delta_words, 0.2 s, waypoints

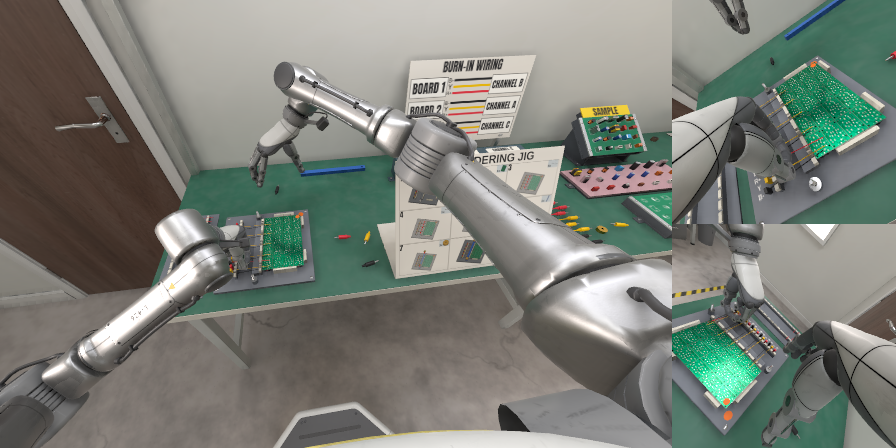R -151 449 574, 0 100 -1, -92 0 -40, 104, tips 9 -10 133, 25 112 135, 6 113 135, -11 113 131. L -229 565 369, 12 99 -11, 11 -12 -99, 0, tips 19 -47 122, 20 -56 123, 7 -47 77, -11 -44 68. Base. Camera 598, 0 75 66, 100 0 0

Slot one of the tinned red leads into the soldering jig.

R right 0 tipaway 0t500500500i500500500m500500500r500500500 L left 1 down 3 away 1 tipright 1t500496498i500503499m500500501r500501500 B500500500
